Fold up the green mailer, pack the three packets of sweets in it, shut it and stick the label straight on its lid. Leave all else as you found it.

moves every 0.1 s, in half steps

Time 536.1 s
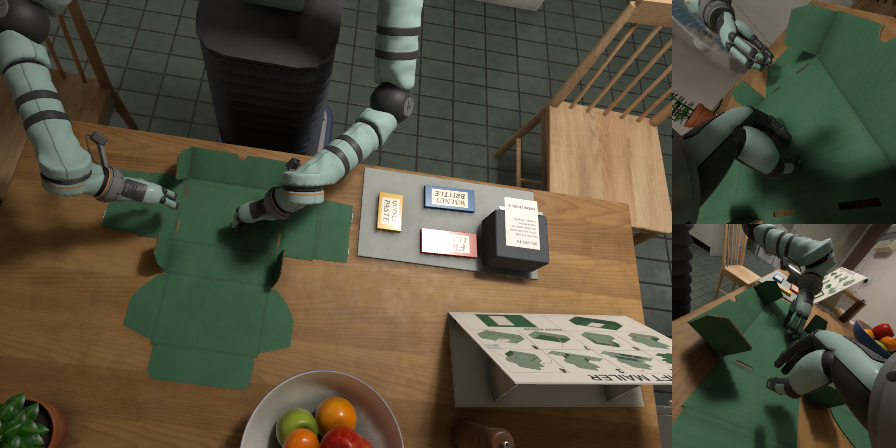C568 R439726345516597520595490472016t513525605i518553605m503554605e383673404 L487738339499600500597501525024t513477603i517441605m504439605e556700398

R427492506479524492500
R426496508479524492500
R430500510479524492500
R435506513479524492500
R438512513479526492500
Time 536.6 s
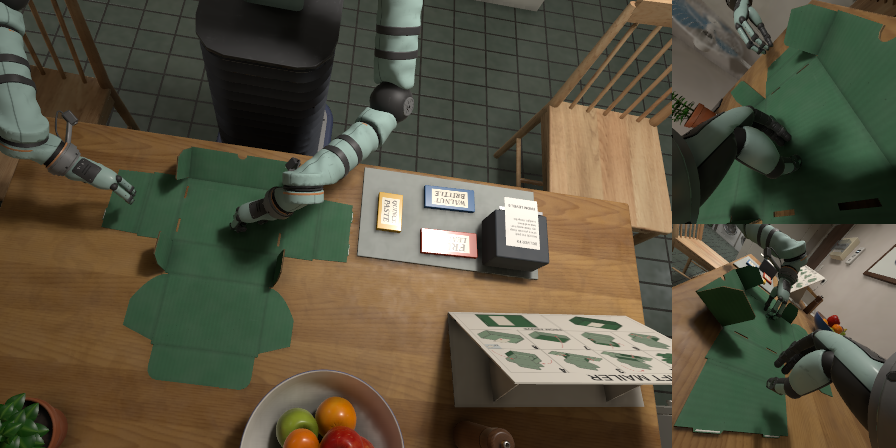C568 R420726347525597495585475454016t513525605i518553605m503554605e369675424 L487738339499600500597501526024t513477603i517441605m504439605e556700398

R439518514479526492500e479514567
R444522514482522491500
R466534509489514495500
R491546504
R503538499
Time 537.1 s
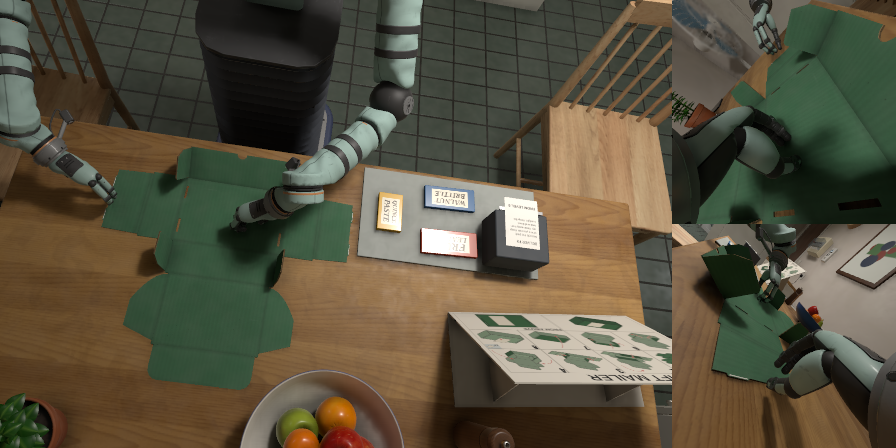C568 R410735349528594481577466446016t513525605i518553605m503554605e368681437 L487738339499600499597501525024t513477603i517441605m504439605e556700398

R503520499
R502506501
hold
R503500499t500499500
Rt500499500
R506500499
